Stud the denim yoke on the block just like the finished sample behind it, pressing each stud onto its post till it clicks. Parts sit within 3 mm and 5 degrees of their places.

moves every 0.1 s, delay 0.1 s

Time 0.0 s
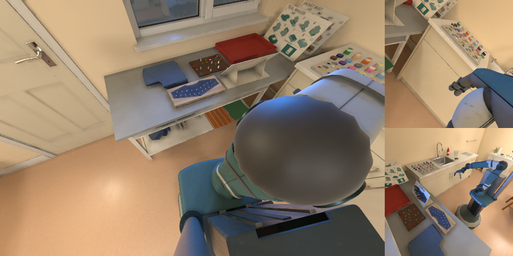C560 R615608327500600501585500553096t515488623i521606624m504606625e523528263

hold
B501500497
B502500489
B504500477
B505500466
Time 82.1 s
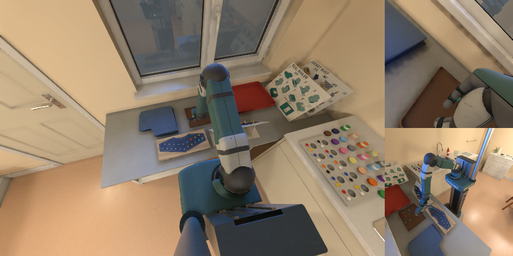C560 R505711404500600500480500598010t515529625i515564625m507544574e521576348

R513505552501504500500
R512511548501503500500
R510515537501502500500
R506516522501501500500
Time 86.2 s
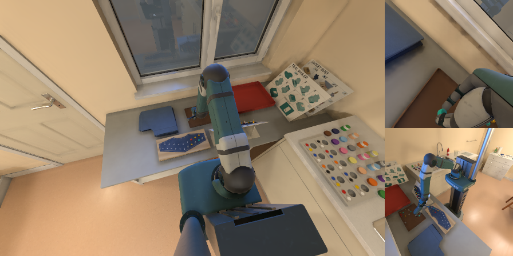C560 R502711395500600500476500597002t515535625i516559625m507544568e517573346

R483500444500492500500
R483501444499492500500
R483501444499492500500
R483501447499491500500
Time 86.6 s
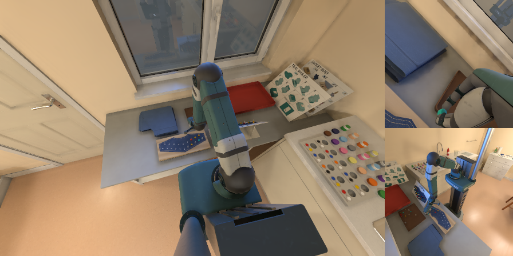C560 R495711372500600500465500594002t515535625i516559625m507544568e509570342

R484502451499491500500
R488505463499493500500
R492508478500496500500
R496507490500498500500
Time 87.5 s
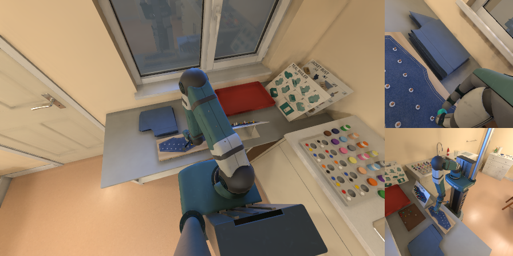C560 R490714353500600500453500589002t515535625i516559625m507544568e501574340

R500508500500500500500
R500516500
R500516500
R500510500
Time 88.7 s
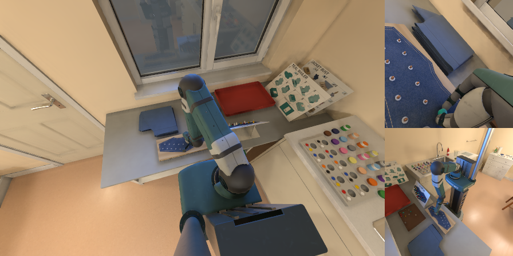C560 R490721353500600500453500589002t515535625i516560625m507544568e499581343

Rt500497500i500503500
Rt500495500i500504500
hold
Rt500497500m500500502
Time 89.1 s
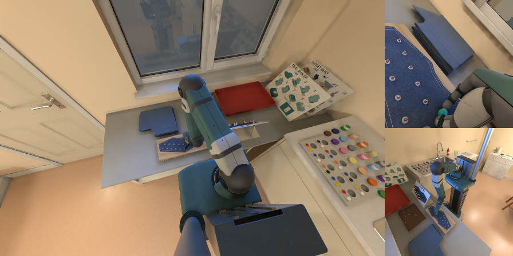C560 R490721353500600500453500589008t515531625i516563626m507544568e499581343

hold
Rm500500502
Rm500500502
R500498500m500500502
R500488500m500500502
R501479502500501500500m499500502
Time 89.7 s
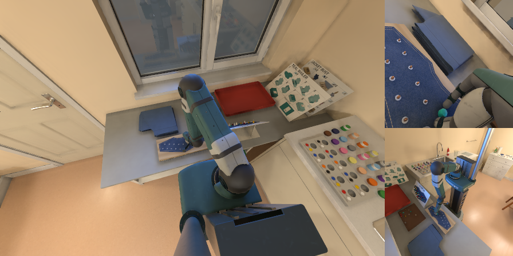C560 R490720353500600500453500589010t515529625i516564626m507544571e500579342

R506478510500503500500m499500502
R512481522500506500500m500500502
R518489536500509500500
R523496546500511500500i499500500m500500501
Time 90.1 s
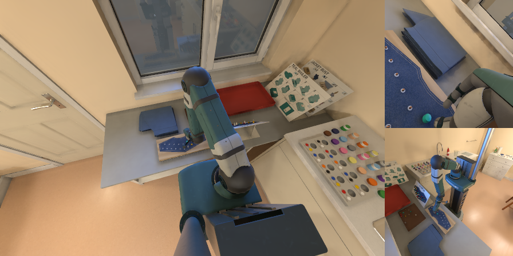C560 R493711359500600500459500591010t515529625i516564626m506543574e507571341

R526499550500511500500
R528500551500511500500
R528500551500510500500
R528500551500509500500
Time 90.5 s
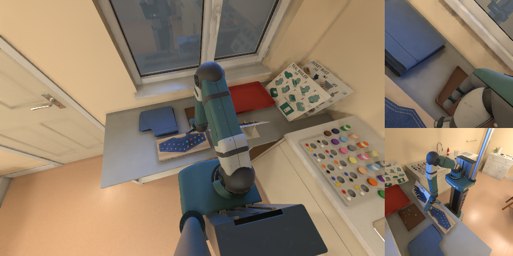C560 R503711380499600500474500597010t515529625i515565626m506543574e518571345

R528500551500508500500
R528501550501508500500
R526507547501507500500
R523514541501505500500
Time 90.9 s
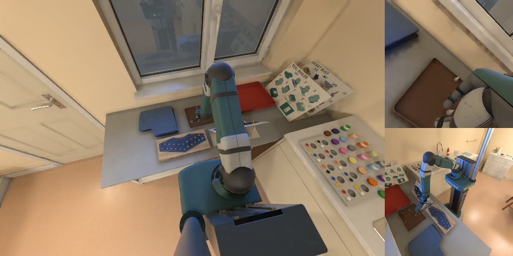C560 R514712401499600500486500599010t515529625i515565626m506543574e526576349

R516517527500503499500
R509516514500502500500
R504509505501501500500
hold
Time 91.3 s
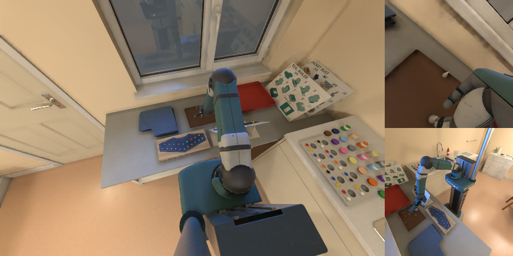C560 R519718411500600499491501600010t515529625i515565626m506543574e529583352

hold
hold
R500508500
R500515500
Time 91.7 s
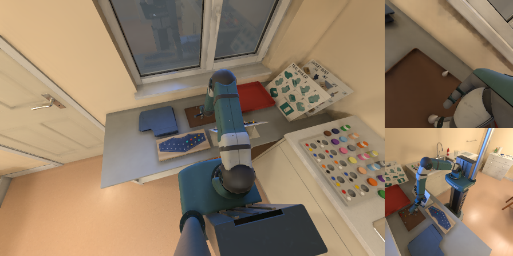C560 R519719411500600500491500600010t515529625i515565626m506543574e529584353

R500517500
R500514500t500501500i500498500
R500511499
R500508500
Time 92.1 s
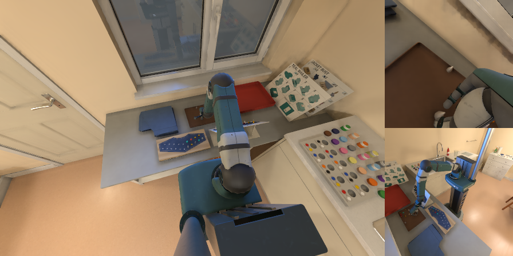C560 R519725411500600500491500600009t515530625i515564626m506543574e529590354

R500505500
hold
Rt500507500i501494500
hold
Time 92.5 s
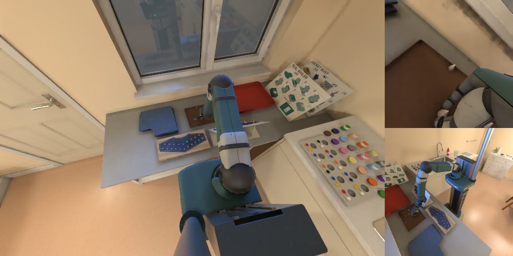C560 R519727412500600500491500600008t515530625i515562626m506543574e529591355

Rt500508499i501493499
Rt500509499i500493500
Rt501508498i501496499
Rt501509497i501495498m500500497
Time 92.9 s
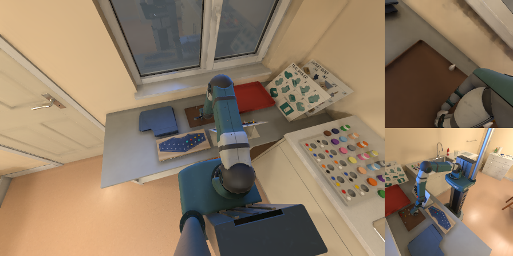C560 R519726412500600500491500600003t515532626i516557627m506543574e529591355

Ri501495497
Rm500500497
Rm500500497
hold
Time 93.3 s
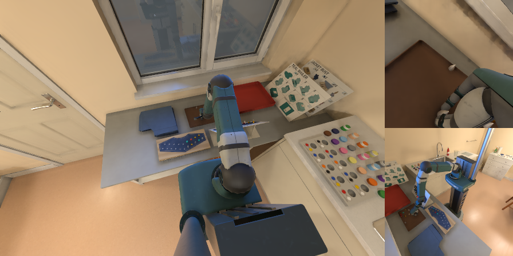C560 R519727412500600500491500600002t515533625i516558626m506544571e529591355

Rm500500497
R501496500
R501485500
R498475496
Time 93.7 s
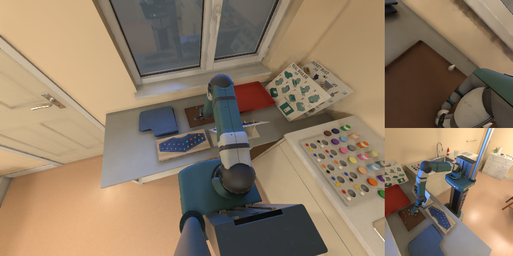C560 R520724411500600500491500600002t515534625i516558626m506544568e529588354

R494470490500499500500
R488473480500497500500
R480478468500495500500
R474485458499493500500
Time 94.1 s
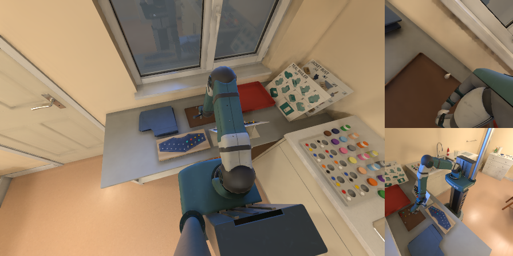C560 R515713403500600501487499599002t515534625i516558626m506544568e526576349

R472493454499492500500
R471498454500491500500
R471500454500491500500
R470501453499490500500
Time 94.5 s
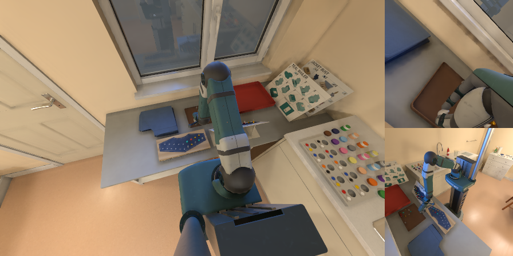C560 R503711384500600501475499597002t515534625i516558626m506544568e517571345

R470501452499490500500
R470500453500489500500
R470500453500488500500
R470501455499488500500
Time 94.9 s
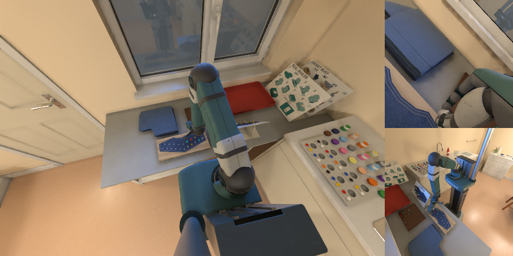C560 R492711364500600501459499591002t515534625i516558626m506544568e506570341

R472502456499488500500
R477504464499490501500
R484507476500493501500
R491507487
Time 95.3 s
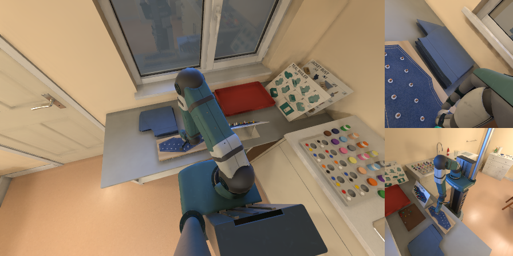C560 R483712350500600500447500585002t515534625i516558626m506544568e496572337

hold
hold
hold
R499500500
hold
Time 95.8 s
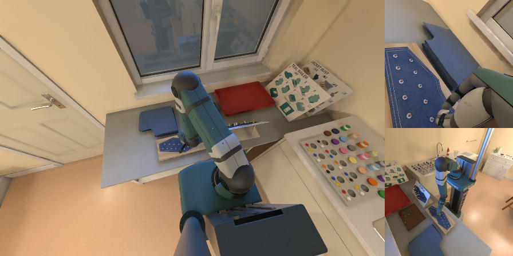C560 R482714349499600500446500584002t515534625i516558626m506544568e494573336

hold
R499500500500499500500
hold
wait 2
R501508499
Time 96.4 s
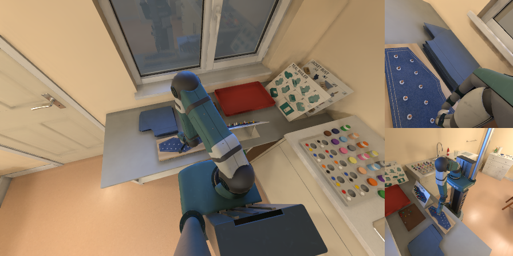C560 R481714349500600500445500584002t515534625i516558626m506544568e494573336

R501516499
R501516500
R500510500500500500500
R500506500
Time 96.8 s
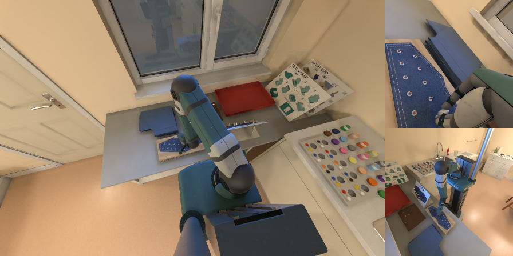C560 R482719348500600500445500584002t515534625i516558626m506544568e493579338

R500505500
hold
R500501500
hold
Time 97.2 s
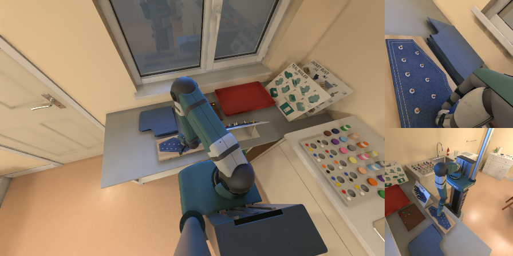C560 R482721348500600500445500584002t515534625i516558626m506544568e492581339

hold
Rt500503499i500497499
Rt501500500i500499500
Rt500498500i500502500
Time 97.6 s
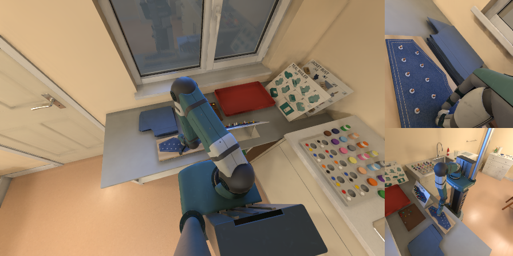C560 R482721348500600500445500584003t515533625i516559626m506544568e492581339

Rt500496500i500504500
Rt500495500i499507500m500500502
Ri499505500
Rt500499500m500500502
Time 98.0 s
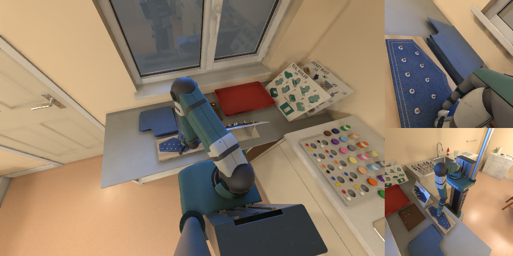C560 R482721348500600500445500584011t515528625i515564626m506544569e492581339

Rm500500502
R500494500m500500502
R500484500m500500502
R504478505500502500500m500500502
